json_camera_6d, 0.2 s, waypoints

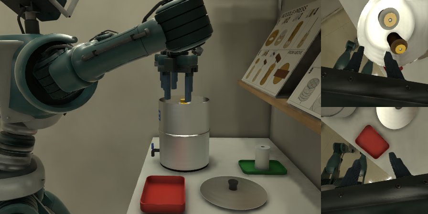R 51 -31 805, 2 98 20, 79 11 -61, 63. L 32 -84 1061, 1 98 20, 72 14 -69, 46. Base. Camera 448, -2 -98 -20
{"right": {"position": [0.051, -0.031, 0.805], "rotation": [0.619, -0.169, 0.767, 0.785, 0.114, -0.609], "gripper": 0.063}, "left": {"position": [0.032, -0.084, 1.061], "rotation": [0.699, -0.148, 0.700, 0.715, 0.136, -0.686], "gripper": 0.046}, "base": [0.000, 0.000, 0.000]}

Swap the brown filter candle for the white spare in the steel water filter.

{"right": {"position": [0.051, -0.031, 0.805], "rotation": [0.619, -0.169, 0.767, 0.785, 0.115, -0.609], "gripper": 0.063}, "left": {"position": [0.074, -0.080, 1.054], "rotation": [0.699, -0.156, 0.698, 0.715, 0.131, -0.687], "gripper": 0.046}, "base": [0.000, 0.000, 0.000]}
